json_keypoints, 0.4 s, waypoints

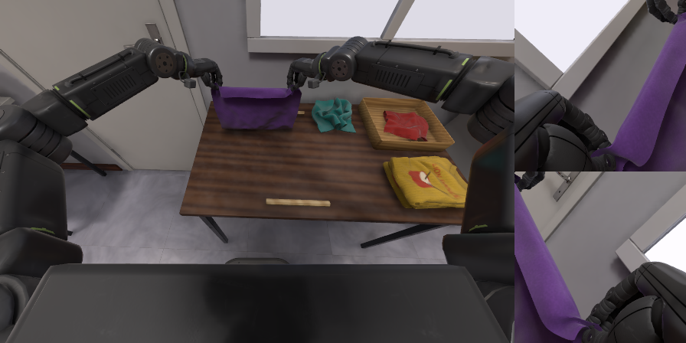R 668 -114 1000, 27 18 -95, 76 56 32, 0, tips 14 32 103, 17 44 105, 4 44 105, -11 39 102, -23 40 92. L 667 135 999, 25 -20 -95, -73 60 -32, 0, tips 13 -36 103, 17 -47 105, 3 -44 104, -11 -41 103, -23 -42 92. Base. Head 0 58. Camera 124 0 1336, 53 0 -85, 0 -100 0
{"right": {"points": [635.7, -136.1, 1113.2, 659.9, -119.5, 996.4, 675.2, -108.3, 1002.9], "thumb": [13.6, 32.3, 103.4], "index": [17.2, 44.0, 105.0], "middle": [3.6, 44.5, 104.9], "ring": [-10.9, 39.2, 102.4], "little": [-23.5, 39.9, 92.1]}, "left": {"points": [636.9, 158.9, 1112.3, 659.8, 140.9, 995.5, 674.4, 128.8, 1001.9], "thumb": [13.0, -36.2, 102.6], "index": [16.7, -47.0, 105.0], "middle": [2.8, -44.2, 104.3], "ring": [-10.8, -41.2, 102.6], "little": [-22.9, -42.4, 91.6]}, "base": [0.0, 0.0, 0.000], "head": [0.002, 1.011]}

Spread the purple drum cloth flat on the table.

{"right": {"points": [595.4, -127.1, 1069.7, 606.6, -119.7, 950.1, 622.4, -108.1, 953.9], "thumb": [15.0, 47.4, 97.1], "index": [16.7, 34.2, 100.5], "middle": [3.8, 39.7, 102.5], "ring": [-10.9, 39.5, 102.3]}, "left": {"points": [597.2, 149.4, 1068.9, 606.9, 141.0, 949.2, 621.9, 128.3, 952.9], "thumb": [14.2, -49.5, 96.7], "index": [16.5, -36.6, 100.8], "middle": [3.3, -40.7, 102.5], "ring": [-10.8, -41.1, 102.6], "little": [-23.0, -42.3, 91.6]}, "base": [0.0, -0.1, 0.000], "head": [0.003, 1.010]}
